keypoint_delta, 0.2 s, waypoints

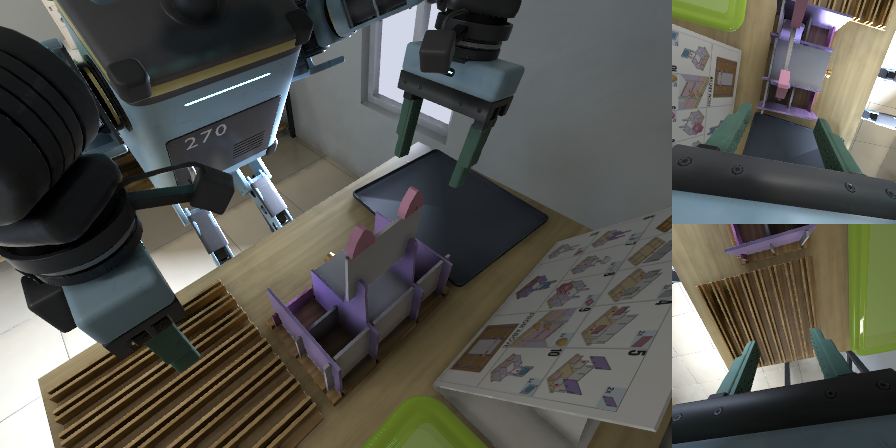R -166 284 138, 0 100 0, 66 0 -75, 60. L 106 253 335, -14 98 -13, -67 1 75, 74. Base. Camera 1322, -3 73 68, 100 4 0

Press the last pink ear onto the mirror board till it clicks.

R501500501499500499499500499 L538500552495500504503500495 B500500500
